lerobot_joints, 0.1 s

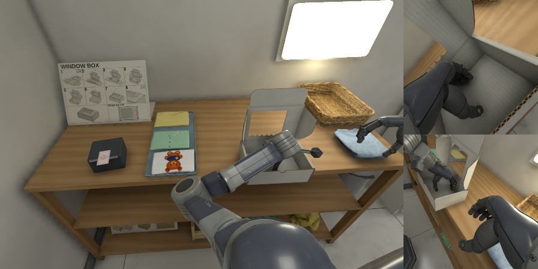R joints 65 63 -42 96 92 -100 -7, 443 -275 941, -13 32 -94, 81 57 8, 60, tips 15 9 125, 21 84 125, 5 84 126, -13 85 122, -28 87 109. L joints 20 61 -74 97 32 -80 48, 523 -8 800, 5 -2 -100, -95 31 -5, 62, tips 15 -8 124, 21 -86 125, 4 -86 125, -13 -86 122, -28 -88 109. Torso joints 434. Base. Camera 11 299 1400, 76 -3 -65, -6 -100 -2
{"right_j1.pos": 64.9, "right_j2.pos": 62.9, "right_j3.pos": -42.5, "right_j4.pos": 95.7, "right_j5.pos": 92.3, "right_j6.pos": -100.2, "right_j7.pos": -7.1, "right_grip.pos": 62, "right_thumb_x.pos": 14.8, "right_thumb_y.pos": 9.1, "right_thumb_z.pos": 124.5, "right_index_x.pos": 21.1, "right_index_y.pos": 83.8, "right_index_z.pos": 125.3, "right_middle_x.pos": 4.5, "right_middle_y.pos": 84.4, "right_middle_z.pos": 125.6, "right_ring_x.pos": -12.7, "right_ring_y.pos": 84.5, "right_ring_z.pos": 121.7, "right_little_x.pos": -27.8, "right_little_y.pos": 86.9, "right_little_z.pos": 109.1, "left_j1.pos": 19.9, "left_j2.pos": 61.3, "left_j3.pos": -74.4, "left_j4.pos": 96.6, "left_j5.pos": 31.8, "left_j6.pos": -79.9, "left_j7.pos": 48.4, "left_grip.pos": 65, "left_thumb_x.pos": 15.0, "left_thumb_y.pos": -8.2, "left_thumb_z.pos": 124.4, "left_index_x.pos": 21.5, "left_index_y.pos": -85.7, "left_index_z.pos": 125.2, "left_middle_x.pos": 4.1, "left_middle_y.pos": -85.7, "left_middle_z.pos": 125.5, "left_ring_x.pos": -12.7, "left_ring_y.pos": -86.0, "left_ring_z.pos": 121.7, "left_little_x.pos": -27.9, "left_little_y.pos": -88.3, "left_little_z.pos": 109.1, "t1.pos": 434.5, "forward.pos": 0.0, "left.pos": 0.0, "turn_left.pos": 0.0}

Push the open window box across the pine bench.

{"right_j1.pos": 64.9, "right_j2.pos": 62.9, "right_j3.pos": -42.5, "right_j4.pos": 95.5, "right_j5.pos": 92.2, "right_j6.pos": -100.2, "right_j7.pos": -7.1, "right_grip.pos": 63, "right_thumb_x.pos": 14.9, "right_thumb_y.pos": 9.0, "right_thumb_z.pos": 124.5, "right_index_x.pos": 21.1, "right_index_y.pos": 84.0, "right_index_z.pos": 125.3, "right_middle_x.pos": 4.5, "right_middle_y.pos": 84.3, "right_middle_z.pos": 125.7, "right_ring_x.pos": -12.9, "right_ring_y.pos": 84.5, "right_ring_z.pos": 121.5, "right_little_x.pos": -27.8, "right_little_y.pos": 86.8, "right_little_z.pos": 109.1, "left_j1.pos": 13.6, "left_j2.pos": 60.7, "left_j3.pos": -74.7, "left_j4.pos": 94.0, "left_j5.pos": 20.4, "left_j6.pos": -86.4, "left_j7.pos": 64.6, "left_grip.pos": 66, "left_thumb_x.pos": 15.3, "left_thumb_y.pos": -7.6, "left_thumb_z.pos": 124.5, "left_index_x.pos": 21.5, "left_index_y.pos": -86.4, "left_index_z.pos": 125.1, "left_middle_x.pos": 4.1, "left_middle_y.pos": -86.2, "left_middle_z.pos": 125.6, "left_ring_x.pos": -12.7, "left_ring_y.pos": -87.2, "left_ring_z.pos": 121.7, "left_little_x.pos": -27.8, "left_little_y.pos": -88.1, "left_little_z.pos": 109.1, "t1.pos": 433.7, "forward.pos": -0.1, "left.pos": 0.1, "turn_left.pos": 0.0}
